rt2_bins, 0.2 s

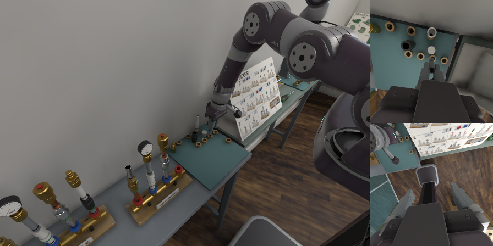R 328 -126 382, 0 0 -100, 0 -100 0, 94. L 510 36 92, 13 0 -99, 1 -100 0, 14. Base. Camera 124 585 677, 54 -53 -65, -69 -72 1

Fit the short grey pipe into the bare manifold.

0 128 128 128 128 128 128 0 121 154 151 127 128 150 255 128 128 128
